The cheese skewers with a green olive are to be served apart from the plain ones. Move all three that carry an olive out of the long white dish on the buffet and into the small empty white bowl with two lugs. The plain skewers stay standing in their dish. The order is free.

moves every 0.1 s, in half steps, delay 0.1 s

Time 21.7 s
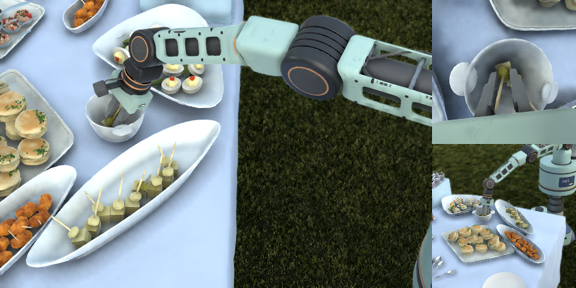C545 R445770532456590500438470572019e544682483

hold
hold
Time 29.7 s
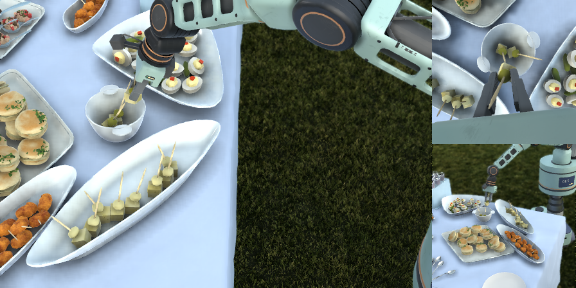C545 R458750535459591507498491600020e545651476

R504512518
R502506510
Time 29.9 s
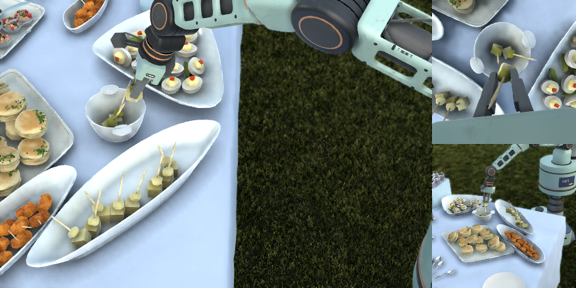C545 R458752537459591507498491600020e545653477

R503502505
hold
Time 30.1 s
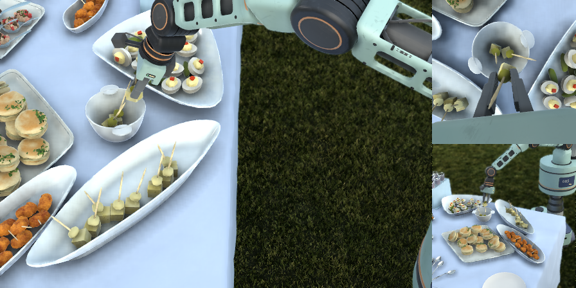C545 R458752537459591507498491600020e546653478

hold
hold
R500510500
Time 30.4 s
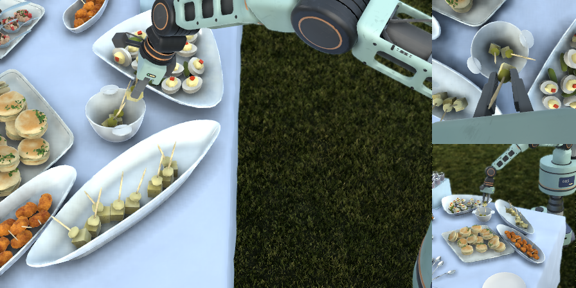C545 R458752538459591507498491600020e546653478

R500524500
R494544501502500501500
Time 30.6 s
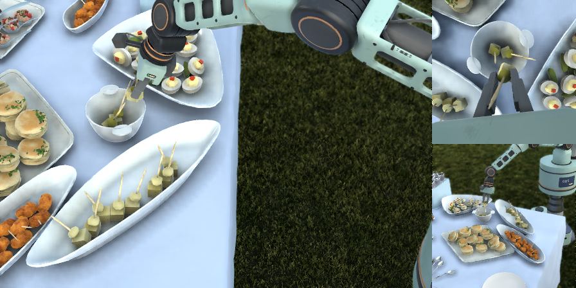C545 R458754538459591507498491600020e545654478

R488556503505500503500
R484560502505500503500
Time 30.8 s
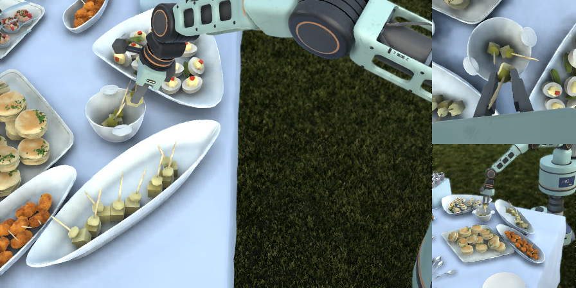C545 R457758538458590508498490599020e545658478

R484558502
R483552498
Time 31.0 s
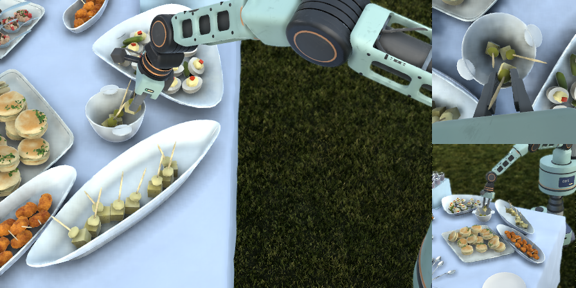C545 R456763538458590509498489599020e544660479

R485544497
R487534495
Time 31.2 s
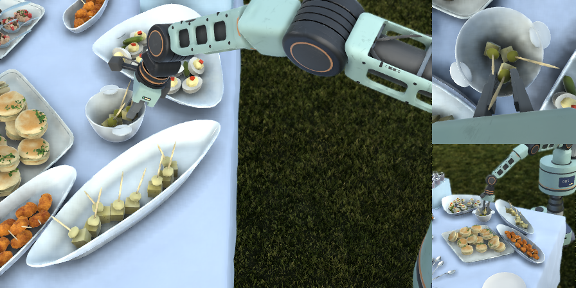C545 R455768537458590509498489599020e543667479

R490526494
R492518494
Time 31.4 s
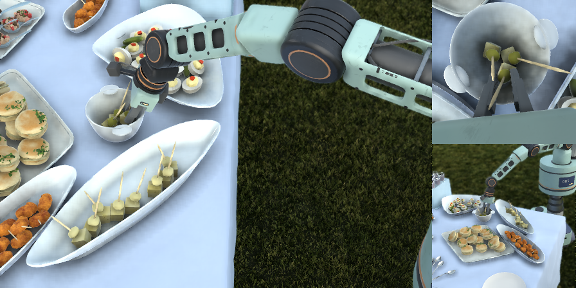C545 R454770537458590509498489599020e543669479

R495512497500500500507
R497512497
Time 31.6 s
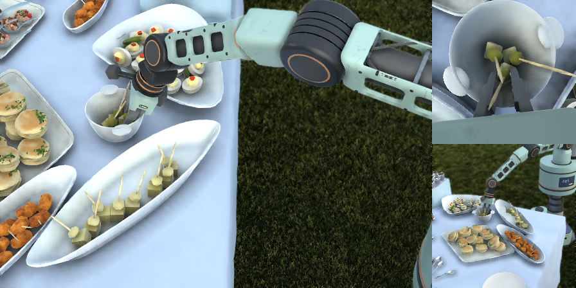C545 R453771537457590510498489599020e543671479

hold
hold
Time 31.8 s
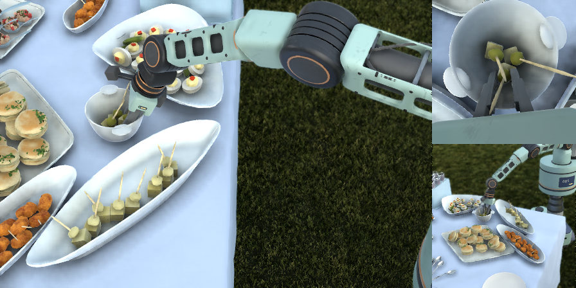C545 R453772536458590509498489599027e542672479

R500500500
hold
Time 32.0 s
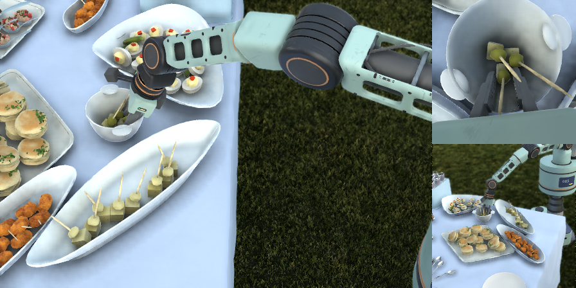C545 R453773536458590509498489599027e542672479

hold
hold
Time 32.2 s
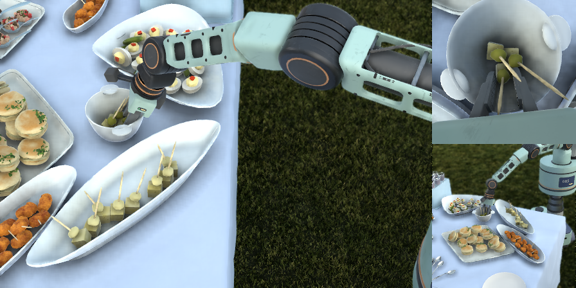C545 R453773536458590509498489599027e542672479

R506486499
R512470497
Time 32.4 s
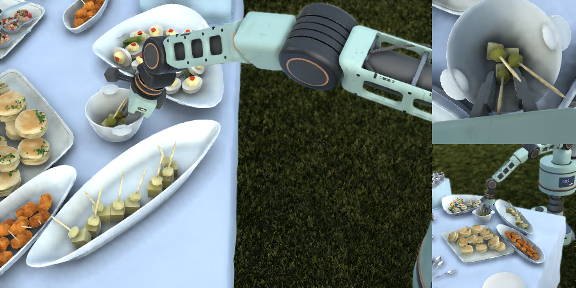C545 R453772536458590509498489599027e542672479

R521442495
R529418493
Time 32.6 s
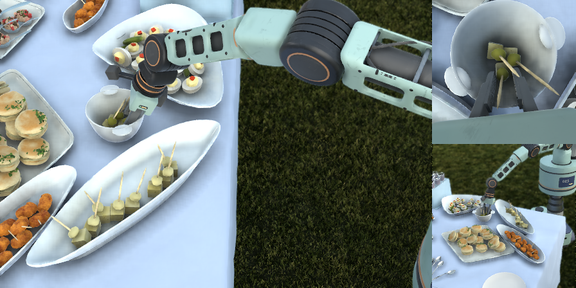C545 R454770536458590509498489599027e543670479

R535400492
R537392491500498500513
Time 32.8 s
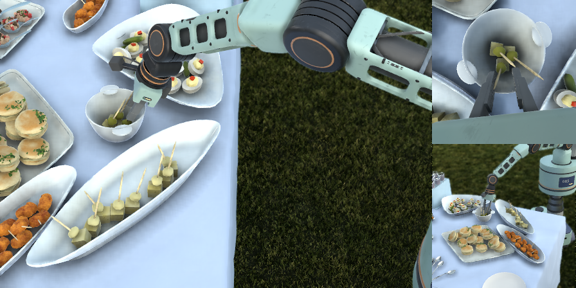C545 R457760535457590510498489599027e544657477

R533400492
R525414494
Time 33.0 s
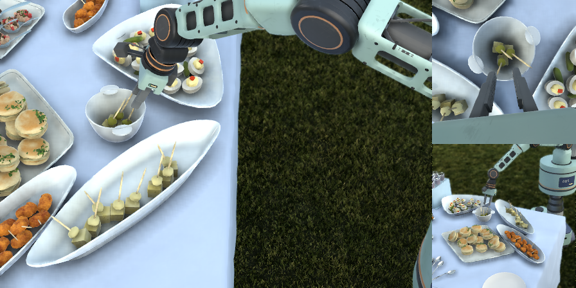C545 R460751534457590509498489599033e546647475

R518438496
R512458497
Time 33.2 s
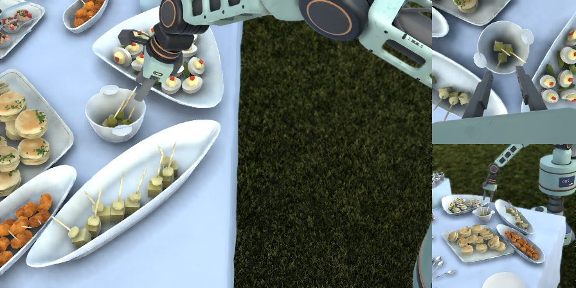C545 R462746535457590509498489599040e547644475

R505478497
R501490498
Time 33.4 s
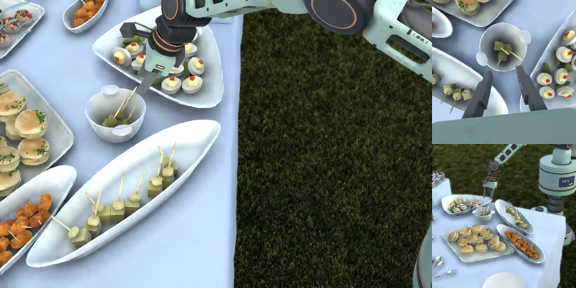C545 R463743534457590509498489599040e549641474

hold
hold
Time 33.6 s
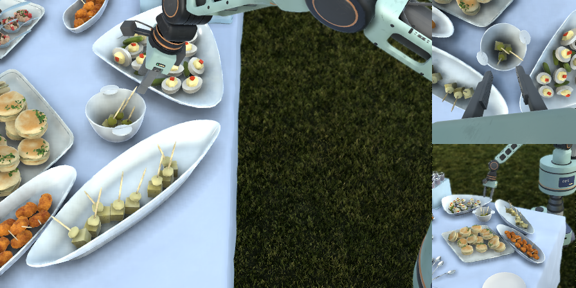C545 R463742534457590509498489599040e549640474

hold
hold
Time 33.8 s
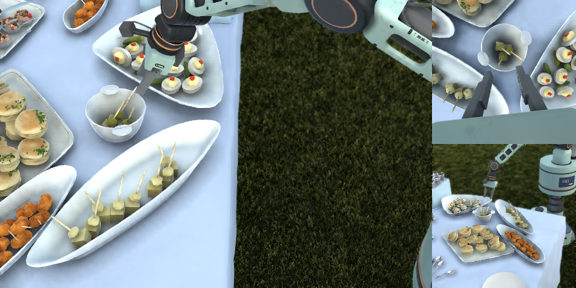C545 R463742534457590509497489599040e549640473

hold
hold
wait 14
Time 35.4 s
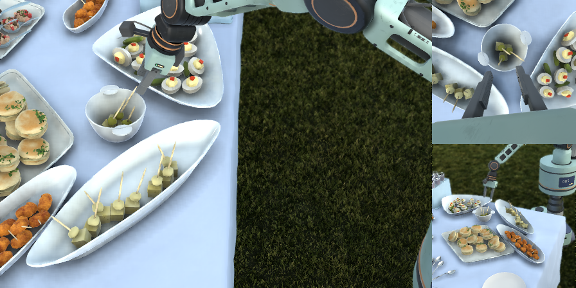C545 R463742534457590509497489599040e549640473

hold
hold
R505498505
hold
hold
hold
hold
hold
hold
hold
hold
hold
hold
hold
hold
hold
hold
hold
hold
hold
hold
hold
hold
hold
hold
hold
hold
hold
hold
R502498501
R500500500
R497500497
hold
hold
hold
hold
hold
hold
hold
hold
hold
hold
hold
hold
hold
hold
hold
hold
hold
hold
hold
hold
R503498503
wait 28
R499500496
hold
hold
R500498500
hold
hold
hold
hold
hold
hold
hold
hold
hold
hold
hold
hold
hold
hold
hold
hold
hold
hold
hold
R500500502
hold
hold
hold
hold
hold
hold
hold
hold
hold
hold
hold
hold
hold
hold
hold
hold
hold
hold
hold
hold
hold
hold
hold
hold
hold
R499500496
R499498496
hold
hold
hold
R503500503
done
